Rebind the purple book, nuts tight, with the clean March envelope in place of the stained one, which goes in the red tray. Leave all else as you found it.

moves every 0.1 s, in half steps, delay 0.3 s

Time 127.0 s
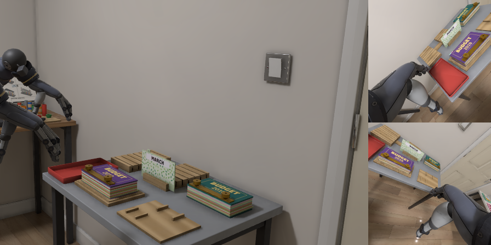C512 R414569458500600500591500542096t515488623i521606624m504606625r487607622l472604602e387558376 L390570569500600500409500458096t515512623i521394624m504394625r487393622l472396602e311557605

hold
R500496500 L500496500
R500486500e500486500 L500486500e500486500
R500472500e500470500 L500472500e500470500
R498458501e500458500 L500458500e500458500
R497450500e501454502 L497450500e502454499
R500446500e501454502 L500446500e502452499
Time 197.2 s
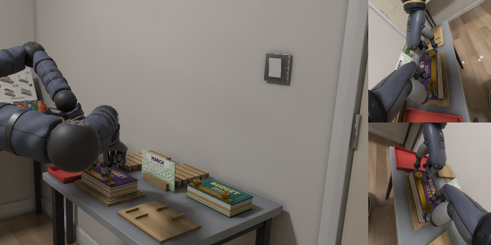C512 R448601520500600499496501600009t518530624i515564625m507543567r490542560l478540554e453549416 L429601543500600500407500537008t515468623i515436625m506456563r491459557l479460552e361519610

R503500500500398500500t497506498i501495498m500500497r500501498l501501498 L500502500501398502500t500498499i500504499m500500502r500499501l500500501e570512450
R501500502501392502500t497504499i501497499 L501502502501392502500t500496499i501506498m500501503r500500502l501501502
R500500503500390500500t496503499i500498499m500500501r500500501l501500500e513502598 L500502503501390502500t500491498i501510497m500500502r500500501e573516432
R500500503500396500500t496505499i500496499m500500503r500499502l500499502 L498502501501396502500t502484495i503515495
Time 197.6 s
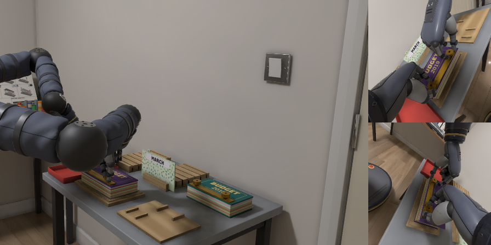C512 R448601519501600500438501578008t518530624i515562625m507544565r490542557l478541552e455551423 L429601542500600499403500475009t517469624i515435625m506455563r490458556l478458551e368525606

R500498503498410501500t497506499m500500502r500499501l500500501e504488587 L498500501501410502500
R500498503497442500500t499502500i500498500m500500499r500500499 L497500500501442502500t501495499i500505499
R498500504499478498500t500499500i500501500l500501499 L497500500501478502500t500502500i499499500
R497500503499516498500t500497500i501502500m500500498r500501499 L497500500500516503500t500504500i499498500
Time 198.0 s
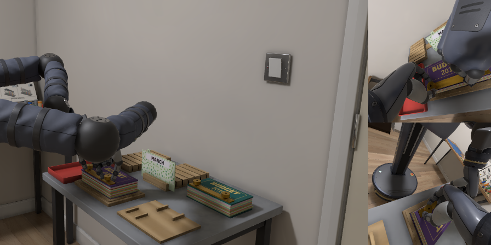C512 R449601519500600501401499513010t517529624i515563625m507544565r490542558l479541553e458552441 L429601542501600499448500415008t516469623i516436625m506456565r490458558l479459553e383528593

R497500500497544500500t499497500i500503500e501500463 L498502501500546503500t501505500i500497500
R499500498497572500500t499497500i500503500 L498502501501572502500m500500499e465476539
R499500498500592500500 L499500498500590500500
R500500497502602499500t499498500i500503500m500499505r500498503l501498503 L499498498500602500500t500502500i500498500m500502503r500502503l500501502e433476566
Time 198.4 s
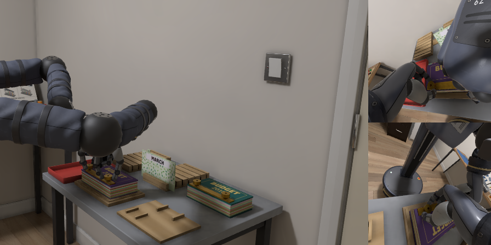C512 R449601520500600501400500507013t518526624i516565625m507544564r490543557l478542552e458551447 L429601543500600499454499411012t515472624i515434625m506455565r490458558l479459553e386530590

R500500497500606500500t499499500m499500506r500499503l500499503e486488411 L497498500500606500500m500500506r500501505l501502503
R500500500500600500500t499499500m499500506r500497504l500498505 L498498501499600498500t499502500m500500506l500501505
R498498501502590499500t499500500m499500506r500498504l500499504 L498498501499590498500t499501501m500500503r500500503
R498498501503580500500t499500500m500500505l501499504 L500500503500580500500m500500502r500500502l500500503e453482528
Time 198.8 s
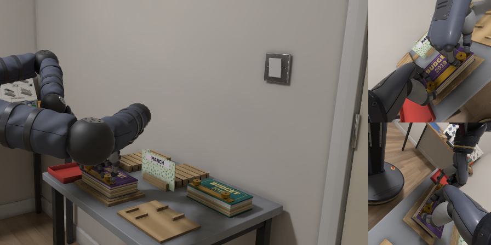C512 R449601519500600499434501575017t517524624i516569625m507543567r490541560l478540554e456550426 L429601542499600500405499469016t516475624i515431625m506457568r490459560l479460554e372525604

R499500498501570502500m500500502r500500502 L501500502498570501500i500499500m500500502r500500502
R499500498500564500500i499500500m500500502r500500502 L502500499497564500500m500500502r500500502e485458497
R500500500500562500500e495524494 L500500500497562500500m500500502l500500501
R498500501500558500500e496542501 L501498502499556498500m500500502r500501501
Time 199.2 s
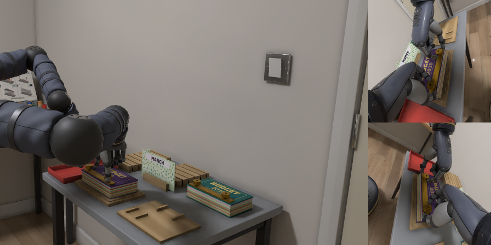C512 R448601520500600500487500599018t516524624i516570625m506543573r490539564l479539559e454546417 L429601543499600501404499529018t515477624i515430625m507456571r490459564l479461559e362521610

R500502500500552500500r500501501e495544507 L504498502500550497500r500501501e497506503
R501500502500548500500e497542513 L503500500502546499500e492556522
R501500502500548500500e497544518 L500502500500548500500e490586529
R500500503500552500500 L498500501500552500500e493592524
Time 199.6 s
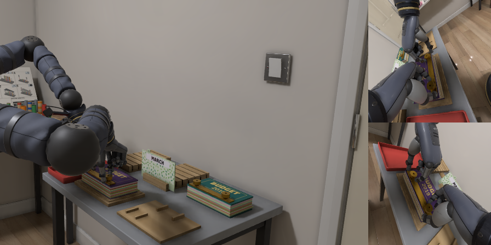C512 R448601519500600500525500597018t516524624i515570625m506543574r490539565l479539559e453550416 L429601543500600500422500562019t515476625i515429625m507457574r490460566l478461559e362514608

R500500500500566500500 L499500498500568500500e505610512
R500500500500582500500t499502500i500499500 L499500498500584500500t500498500e526602491
R500500500500590500500t499505500i500495500 L498502501500590500500t500495500i500504500
R500500500497590500500 L501500502500590500500t500495500
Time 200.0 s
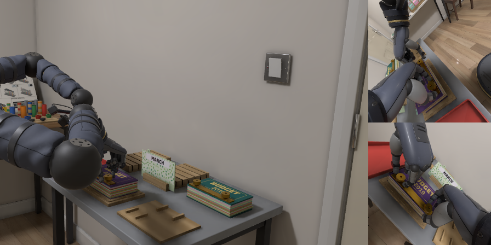C512 R448601519500600500565500576018t516524624i515570625m506543574r491540566l479539559e454560422 L429601542500600501456499590019t515476625i515429625m507457574r490460566l478461560e361535613

R500498500497566500500t500502500i500497500 L500498500500566500500i500504500
R498500501499530498500t502518495i503483495m500501498r500500499l500500499 L499500498500532500500
R497500500500492500500t504533486i506468486m500500497r500500497l500500497 L499500498500494500500t501482495i502515496m500500499r500500498l501500499
R497500500498462501500t505537482i507464481m500500497 L499500498500464500500t503466485i505531486m500500497r500500497l501500497e474490519
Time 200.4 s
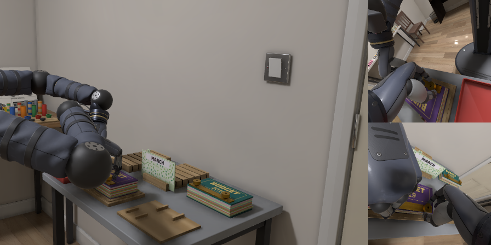C512 R449601520500600500595500530012t515528624i515567625m506543574r491540566l479539559e455565436 L429601543500600500511500599013t515473625i515432625m507457574r490460566l478461560e368545608

R499500498498436501500t503528488i505471487m500500497r500500497l501501497 L500500500502436499500t505458477i507537479r500500497
R499500498500414500500t502520493i504478492m500500497r500500497l501501498 L500500500502414499500t505466484i505530485m500500497r500500497l501499497e451462535
R497500500502412499500t501516494i503482494m500500497l501501498 L500498500500412500500t504471487i503527488m500500497r500500497l501499497e458444527
R498498501501424502500t501510497i501487496m500500497r499500497l500500498 L500498500500424500500t504472488i504526489m500500497r500500497
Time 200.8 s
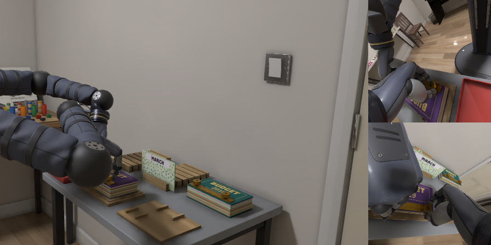C512 R449601520500600499588500547006t515532623i515564625m506543571r491540563l479540556e455563432 L429602543499600501493499600007t515468624i517437624m507456571r490460563l479461557e366544610

R500500500501434502500t501507498i501491497m500500497l500500498 L500498500500432500500t503476491i502522492m500500497r500500497l500500498
R500500500501436502500t501504499i501494499m500500497r500501497l500500498e496466467 L500498500498436501500t503481493i500516494m500500497r500499497l500500498
R497500500500436500500t500504499i501495499m500500497r500501498l500501498e502446477 L500500500498436501500t502485495i502513496m500500497l500500498e494478499
R500500500500436500500t500507498i501491498m500501498e505444488 L499500498500436500500t501490497i502508498m500500497r500499498l500499498e497506503
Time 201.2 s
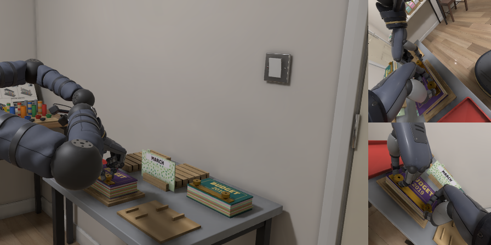C512 R449601520500600499553500585008t515531624i515564625m506544567r490540560l479540554e453559421 L429602543499600501444499583007t515469624i517437624m507456568r490460560l479460554e360535614

R500500500500436500500t501510497i502488496r500502499 L500500500500436500500t500492498i501506498m500500497
R500500500501432502500m500501499 L500500500500430500500t501490497i501509497m500499498r499499499
R500500500501424502500t500512497i502488497 L502500499500422500500t502483495i502516495l500499499
R500500500500416500500t501516495i503484495r499501499 L503498500500416500500t504473490i505525490r499498499l500499500
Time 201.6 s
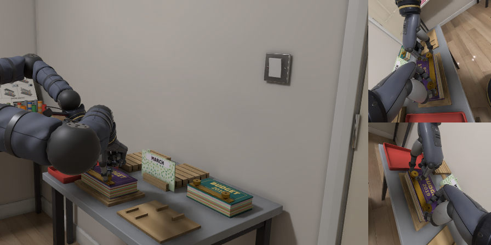C512 R448601520501600499503501600009t515531624i515564625m506544564r490541557l478541552e454549416 L429601543499600500410499544009t515469624i516435625m507456564r490459557l479459552e358531614

R499500498500406500500t501520493i503480493 L501498502500406500500t504469486i505529487e561516460
R499500498500398500500t501517495i503483495e516510570 L502500499500398500500
R500500500501392502500t500514496i502486496l500501499 L503500497501392502500t508461480i499535480
R498500501500392500500t500512497i502488497 L501498502501390502500t511460478i502537478e579522429
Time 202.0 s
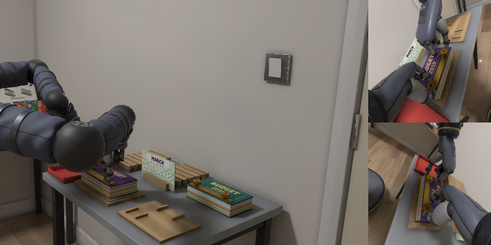C512 R449601520500600500445501584008t515531624i515564625m506545563r490543556l478541552e455551423 L429601543500600499401499484007t513469624i523438624m507455563r490457556l478458551e366536609

R498500501500398500500t500509498i501490497e509496596 L498500501501398502500t512464482i503533483l500500499e572498427
R497498500500410500500t500506498i501494498e505484581 L498500501501410502500t508474490i502523490e558466432
R497500500500444500500t500502499i500498499 L498498501501444502500t501491497i501509497l501500500
R500500500499476498500t500500499i500501500 L500498500501476502500t496500500i501500500l500500501e513488481
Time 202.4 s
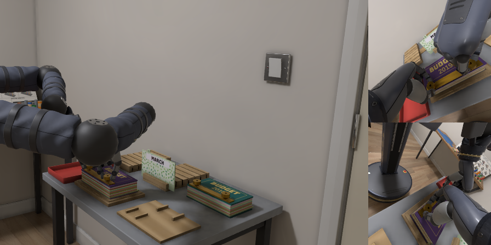C512 R449601520500600500405500530009t515531624i515564625m506545563r490543556l478542551e458553437 L429601542501600499434499425007t513468623i518437624m507455563r489457556l478458551e379539599

Rt500499500i500503501 Lt496502500i499498500
Rt500498500i500504500 Lt498502500i500497500
Rt499497500i500504500 L497500500t499502499i500497500
Rt500497500
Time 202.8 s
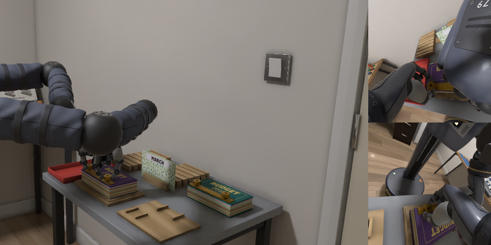C512 R449601520499600500400499495012t515529624i515566625m506545563r490543556l478542551e458551449 L429601543500600500464500407010t512471624i519435625m507455563r489457556l478458551e387535589

Rt500497500m500499504r500499502l501498502 Lt501505500i499499500m500501504r500501502l501500501
Ri500501500m500500506r500498506l500499502 Lt502504501i498499501m500501507r500502506l501502505
R500500500500512500500m500500506r500499504l500499504 L500500500500512500500i497498501m500501507r500501504l501501503
R500500500500534500500t500499500m500500506l500499503 L500500500500534500500t502501501m499500506r501503504l501503504
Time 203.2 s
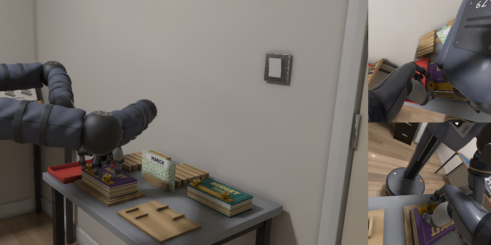C512 R449601520500600500400500495017t515525624i515569625m506544564r490543556l478542551e458551449 L429601543500600500464500407014t512473623i518432625m507456564r489457557l478458552e387535589

R499500498502560499500m500500502r500498504l501498504e501496445 L500500500500560500500m499500504r501502504l501501504
R499500498502582499500m500500502l501498503 L500498500499582498500i499499500m500500502
R499498498500598500500m500500502l501499503 L499498498499596498500m500500502r500500502l500500502e440474560
R500498500500606500500r500500502 L499500498500606500500r500499501l500500501
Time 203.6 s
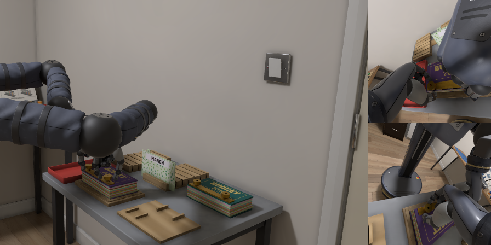C512 R449601520500600500402500519018t515524624i515570625m506544571r490541561l478540555e458551442 L429601543500600500443500418018t514476624i516430626m506457572r490461563l479461557e383533593

R500498500503602500500m500500502l500500502 L498500501500604500500r500499501e423484564
R500500500503594500500 L498498501499594498500
R498498501500586500500r500501501 L500498500499586498500e444484536
R497498500500578500500 L500500500497578500500
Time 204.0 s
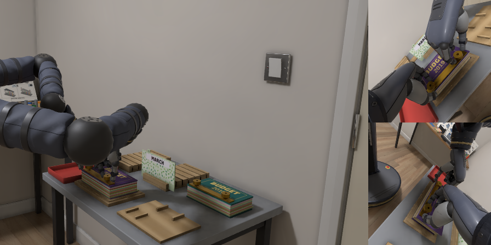C512 R449601519500600500440501580018t515524624i515570625m506544573r490540565l479539559e456549424 L429601543499600500402499478018t514476625i515429626m506457574r491460565l479461559e370529606

R499500498501570502500 L500500500498570501500e475462508
R500502500501566502500e494514487 L501500502500566500500
R500500500500562500500e496534498 L503498500499562498500
R500500500500558500500e495548507 L503498500499556498500
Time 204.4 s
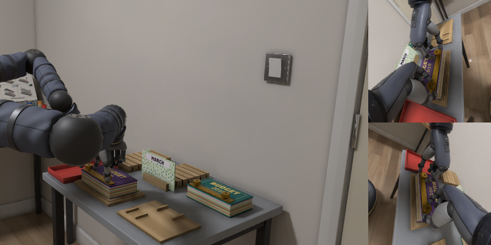C512 R448601520501600500489500599018t515524624i515570625m506544574r490540566l478539559e454546417 L429601542499600500405499530018t514476625i515429626m506457574r491460566l479461559e362526611

R501500502500554500500e496550514 L503498500499552498500e496536511
R501500502500554500500e498548523 L500500500500552500500e494576521
R501500502499560498500 L498502501500560500500e500600516
R498500501499574498500 L498500501500576500500e511604504
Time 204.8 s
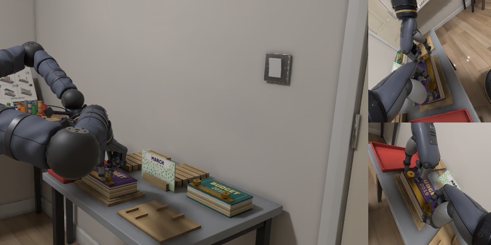C512 R448601519500600500537500593018t515524624i515570625m506544574r490540566l478539560e453555417 L429601542500600500430500571018t514476625i515429626m506457574r491460566l479461559e360522611

R500500500500584500500t500502500i500497500 L498500501500588500500t501496500i500504500
R500502500500590500500t500504500i500496500 L500500500500592500500t501493499i501507499
R500500500500588500500i500496500 L502500499500588500500t503474492i504525492m500499498r499500498l500500498
R498500501497558500500i500497500 L500500500500560500500t501493498i501507498m500499500r499500500l501500500
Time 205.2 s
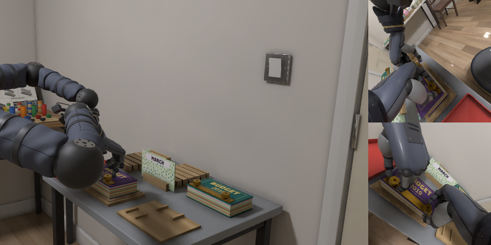C512 R448601520500600500578500562018t515524624i515570625m506544574r490540566l478539560e454562427 L429601543499600500475499597017t515476625i515430626m506457574r491460566l479461559e363542612

R498500501497522500500t500504500i500495499 Lt502475491i503523491m500500498r500500498l500500499
R499500498497486500500t503526491i504473490m500500498r500500498l501501498 L499500498502486499500t504462481i506537480m500500497r500500497l500500497e491490508
R499500498500458500500t506544477i509457475m500500497r500500497 L499500498502458499500t505457477i508541476l501500497
R499500498500430500500t505543476i509458474m500500497r500500497l501501497 L500500500502430499500t505460479i507538479m500500497r500500497
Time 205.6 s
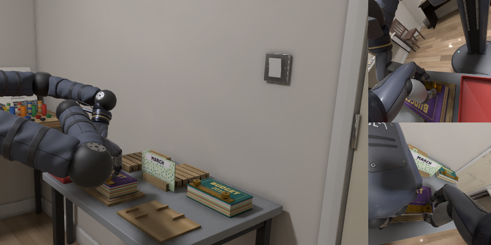C512 R449601520500600500597500524012t515528624i515565625m506544574r490540566l478539560e455566440 L429601543499600500518500598008t516470624i516436625m506456573r490460565l479461559e371546606

R500500497498412501500t504540479i509460477m500500497r500500497 L500500500500412500500t506466484i506533484m500500497r500500497l501499498e447466536
R502498493500414500500t499530486i507467483m500500497r500500497l500500498 L501498502500414500500t506474490i505527489m500500497l500500498e459446526
R504498492502424499500t495521491i505473488m500500497r500500497l500500498 L501500502500424500500t505482494i502520493m500500497r500499497l500500498
R505500493500430500500t492514495i504479492m500500497r500500497l500500498 L501500502500430500500t504489497i502514496m500500497r500499497l500500498e481442505
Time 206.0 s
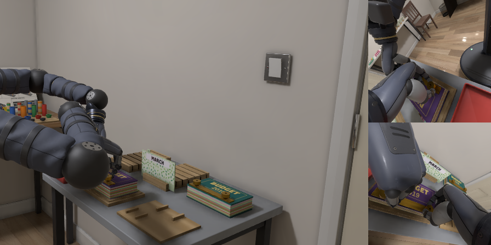C512 R448601521500600499577500564001t521536622i516561624m507544570r490540563l479540556e454562428 L429601542499600500473500596006t513467623i516436625m506456569r490460561l479461555e362541612

R505502496500434500500t490507498i502486496m500500497l500501498e500462466 L500502503500432500500t502492498i502510497m500500497l500499498
R506500495500436500500t489504499i501490497m500500497r500501497l500501498e504438476 L500500503501436502500t501495499i501508498m500500497r500499498e494486499
R509500495500436500500t492503499i500494498m500500497l500501498e503444485 L500500503501438502500t501497500i501506499m500499498l500499499
R510500500501436502500t494501499i501496499m500501498r500501498l500501498e502470496 L500504503500434500500m500499500r499498500l500499500e504524499
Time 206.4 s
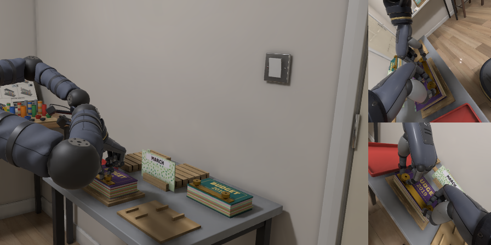C512 R447601520500600500534500594003t520534623i517561624m507544566r490540559l479540554e453556418 L429601542499600500428500569008t515469624i515436625m506456565r490459557l479460552e359529613

R512500498501430502500t495501499i500497499r500502499 L501502502502426499500t501495499i501509498l500499500
R509500498500422500500t497500500i500498500m500500502r500501501l500500501 L501502502502420499500t501498499i501507498
R507500499502414499500t498500500i499499500m500499503r500500502l501499502 L501502502503414500500t501500500i500505499m500500502r500500501l501500501
R507500502501404502500i500499500m500499504r500499503l501499503 L500502503501404502500i500504499m500501503r500501502l501501502e565514457
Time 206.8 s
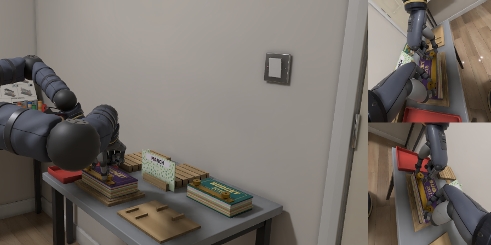C512 R447601520500600499493501600007t516531624i516562625m507545564r490541557l478541552e454549416 L429601542499600499406499534009t515469624i515434626m506455563r490458557l478459552e359532614

R505500503501396502500t499500500m500499504r500499503l501499503 L500502503500396500500t501496499i501508498
R500500503501390502500m500500504r500499503l500499503e515508591 L501500502500392500500t500495499i501508498m500500501l501500500e579516432
R498498501500392500500 L500500500501394502500i501508498m500499499r500500499l500499499e577512426
R500498503500400500500i500499500m499500502r500500502l500500502 L497500500501400502500t500492498i501508498r500499498
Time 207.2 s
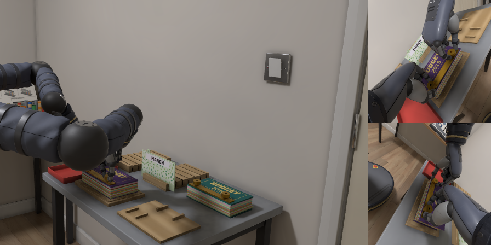C512 R449601519500600500426500567010t515529624i515565626m507543568r490541560l479540554e457552428 L429601543500600499409499459009t516470624i515435625m506456566r490458559l479459554e372538605

R500500503500420500500t500501500m500500501r500500501l500500501e504490577 L497500500501420502500t501495499i501505499m500500499r500500499e550468441
R498500501498454501500m500500499r500500499l500500499 L498500501501454502500t500499500i500501500m500501501r500500501l500501501
R497496500500492500500t501499500i500501500 L498498501503490500500t501502500i500499500
R497498500500526500500t500497500i500503500 L500500500500526500500t501502500i500497500
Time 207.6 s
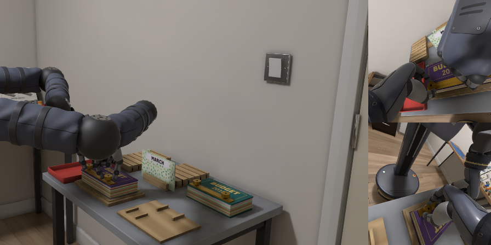C512 R449601520500600501400500509011t515528625i516564626m506543570r490541563l478540557e458552443 L429601542500600499452499412009t515470624i516436625m506455565r490458558l478459553e383540595

R500500500500554500500t500496500i500504500 L500500500500554500500t501504500i500496500e474476532
R500500500500578500500t500496500i500505500e498496429 L500500500500578500500
R500500500500596500500t500498500m500500502r500500502l501500502 L500498500500596500500t500503500m500500502r500500502l501500501
R500500500500604500500 L498498501499606498500i499499500m500500505r500500503l501501504e425484570
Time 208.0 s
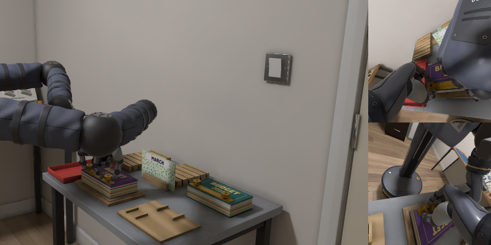C512 R448601520500600500401500516016t515525625i516567626m507544569r490541561l478540556e458551443 L429601543500600499445499416013t515473624i516433625m507456566r490458559l478460554e384533593

R500500500500604500500i499501500m500500504l501499502 L497498500499606498500i499499500m500500506r500499503
R500498500502598499500r500500502l500500502 L498498501499596498500m500500505r500500502l500501504e428488554
R499498498503590500500t500501500l500500502 L500498500499588498500t500501500m500500502r500500502l500500502
R497498500501580502500r500500502 L500500500499580498500m500500502l500500502
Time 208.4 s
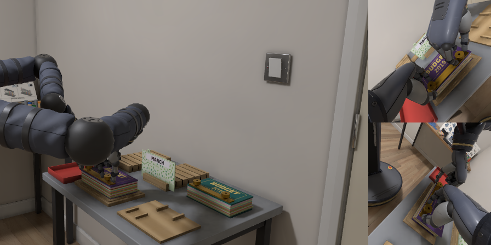C512 R449601520500600499437501578019t515523625i516570626m507543572r490541563l479539558e456549425 L429601543499600500403499475017t515476624i515430625m507457570r490458562l479461557e370529606

R498500501501570502500 L500500500497572500500r500500502e472466510
R498500501500566500500e495508491 L501500502498566501500r500501501
R500500500500564500500m499500501e495534497 L503498500500562500500r500501501
R502500499500560500500e495546504 L503498500499558498500
